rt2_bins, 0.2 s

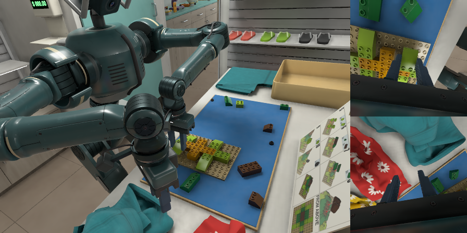R 449 -323 143, 0 0 -100, -86 51 0, 40. L 342 -72 62, 0 0 -100, -100 1 0, 30. Base. Camera 668 -559 543, -47 70 -53, 86 51 -9

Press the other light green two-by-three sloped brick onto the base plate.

0 128 128 128 128 128 128 161 129 129 124 128 128 128 254 128 128 128
